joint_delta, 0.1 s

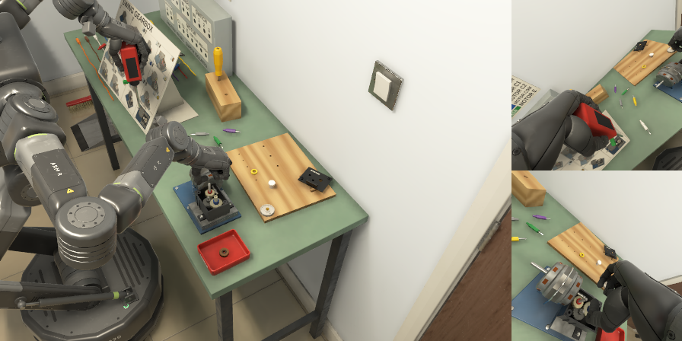R joints 54 89 -63 133 49 -59 56, 382 -348 117, 2 -4 -100, 100 -1 2, 13, tips 17 27 106, 17 67 107, 6 44 74, -10 41 66, -22 39 59. L joints 117 21 -85 132 80 -92 101, 320 0 284, 0 1 -100, -98 17 0, 36, tips 15 -19 124, 22 -70 125, 3 -70 125, -13 -67 121, -27 -67 109. Torso joints 286. Base. Camera 47 -1082 992, 37 58 -72, 86 -51 3

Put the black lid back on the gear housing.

R521473523457544479453501t500500501i500500500m500500499r500500500l500500500 L501500501499501499499485t503462487i498521493m501513495r501506498l500500500 B500500500
